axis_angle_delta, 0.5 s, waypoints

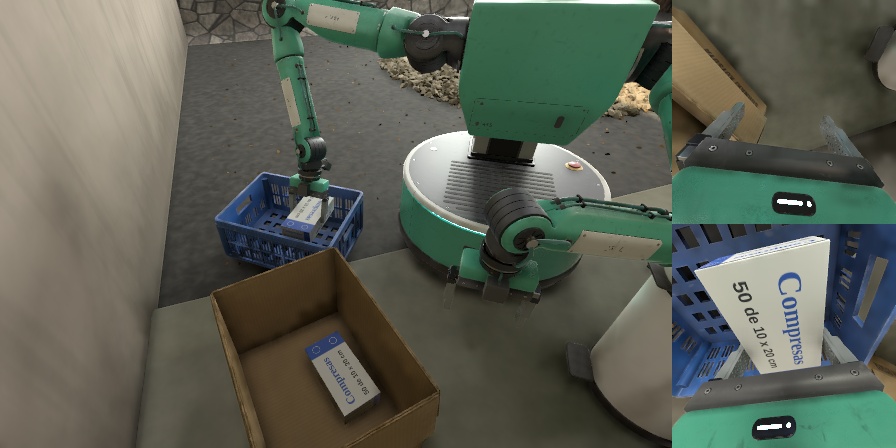R 248 -538 166, 28 -2 -96, 5 100 -1, 95. L 582 -39 321, 0 0 -100, 0 100 0, 110. Camera 1028 -138 857, -71 -28 -64, -34 94 -4

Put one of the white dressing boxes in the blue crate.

right position: -0.1 0.1 -9.4; rotation: -0.94 0.31 -0.13 0.1; gripper: 9.3
left rotation: -0.66 -0.75 0.02 0.1
